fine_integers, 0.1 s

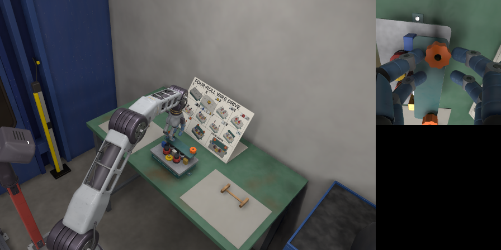R 963 199 114, 0 1 -100, 99 12 0, 36, tips 18 -26 147, 18 26 147, -18 25 146, -18 -26 147. Base. Camera 132 -569 1156, 59 48 -65, 69 -72 9
96258,19872,11353,-20767,-23470,-106,3614,1821,-2637,14687,1842,2577,14664,-1842,2524,14622,-1842,-2570,14651,0,0,0

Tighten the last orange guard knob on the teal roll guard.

97133,20233,11318,-14121,-28051,-141,3612,1822,-2633,14692,1842,2565,14669,-1842,2525,14618,-1842,-2561,14631,0,13,0
